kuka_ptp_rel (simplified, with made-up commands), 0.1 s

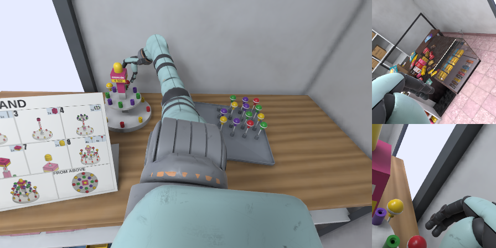R joints 10 62 58 47 89 -91 -5, 326 -780 129, 26 18 -95, 87 -46 15, 32, tips 13 17 105, 20 62 106, 5 61 106. L joints 106 93 -55 112 135 -113 84, 416 291 456, 1 0 -100, -100 0 -1, 81, tips 13 10 103, 18 -89 104, 3 -90 105. Torso joints 281. Base. Head -85 44. Camera 45 -84 563, 0 -72 -69, -99 -9 9

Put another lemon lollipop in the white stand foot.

R: PTP_REL {A1 -2.65, A2 -1.13, A3 2.86, A4 3.39, A5 0.71, A6 -2.56, A7 1.67}
R: GRIP(33.4)
L: PTP_REL {A1 0.05, A2 -0.04, A3 -0.01, A4 -0.05, A5 0.03, A6 -0.06, A7 0.03}
